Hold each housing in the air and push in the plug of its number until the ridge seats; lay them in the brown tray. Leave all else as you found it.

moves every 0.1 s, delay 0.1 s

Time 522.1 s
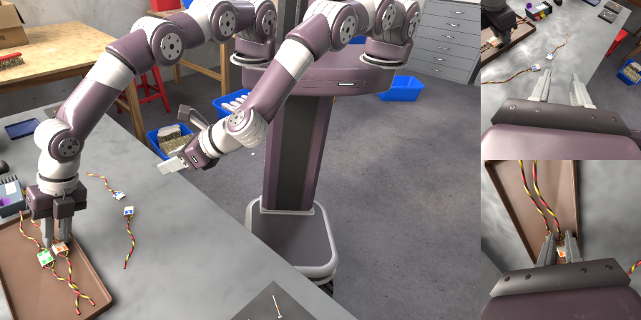C536 R403634356475594477568534565025e458546416 L457610395422557525530500595038e546539419

hold
hold
hold
hold
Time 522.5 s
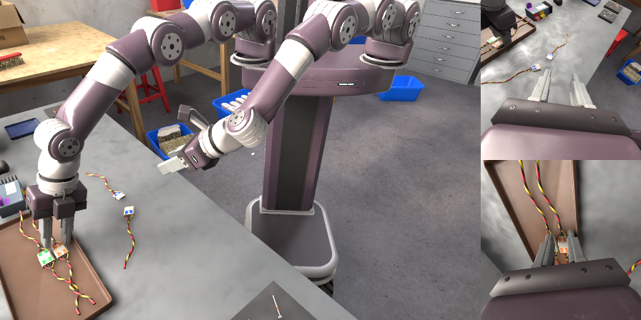C536 R403634356475594477568534565027e458546416 L457610395422557525530500595038e546539419

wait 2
R506483506501502500500
R511468512501504498500
R519468519502508496500
R526479526504511493500
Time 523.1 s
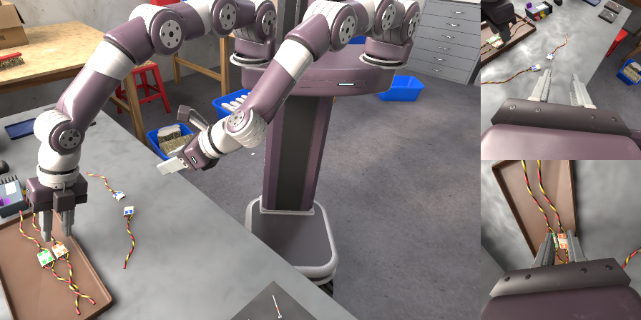C536 R405628358475594478570533563027e459537417 L457610395422557525530500595038e546539419

R530492530505514491500
R532500532505516490500
R533504533506517490500
R534504533506517490500
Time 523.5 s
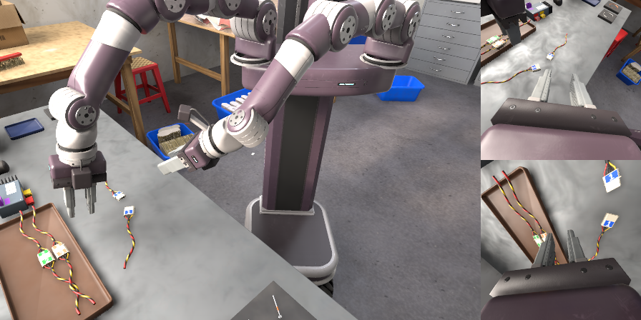C536 R416624369482598487584522549027e462523419 L457610395422557525530500595038e546539419

R532505532506517489500
R529505529505516490500
R522510522504513492500
R515513515503509494500
